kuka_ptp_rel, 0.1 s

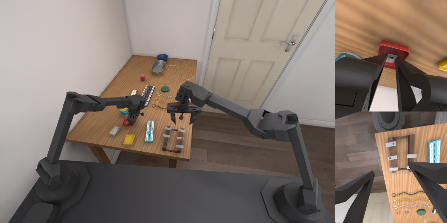R joints 56 37 51 0 93 54, 351 -32 189, -1 -1 -100, -4 100 -1, 66. L joints 32 42 80 -23 75 134, 479 295 23, -2 45 -89, -100 -5 0, 16. Camera -126 6 730, 71 5 -70, 8 -100 0

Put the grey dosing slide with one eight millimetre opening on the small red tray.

L: PTP_REL {A1 -0.04, A2 0.23, A3 0.00, A4 0.03, A5 -0.01, A6 0.02}
L: GRIP(30.9)
